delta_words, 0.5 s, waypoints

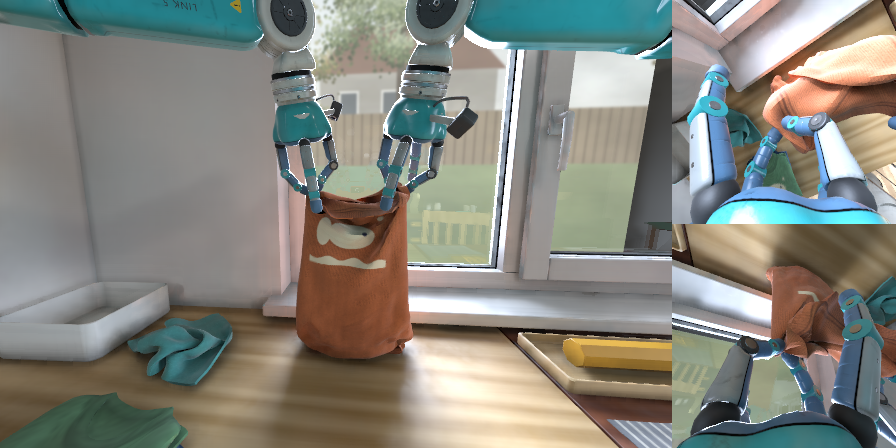R 103 -3 384, -8 93 35, -87 -23 43, 0, tips 0 -7 120, 76 0 121, 0 5 118, -75 0 122. L -38 -3 396, 13 93 33, 98 -17 10, 0, tips 0 6 119, 76 0 122, 0 -8 121, -75 0 122. Base. Head 0 8. Camera 313, 0 14 99, 100 0 0

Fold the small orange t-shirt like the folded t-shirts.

R left 3 down 35 near 36 tipnear 4 cw 1t500524480i500500500m500470471r500500500 L left 2 down 35 near 35 tipnear 3 close 1t500478481i500500499m500534466r500500499 E500501
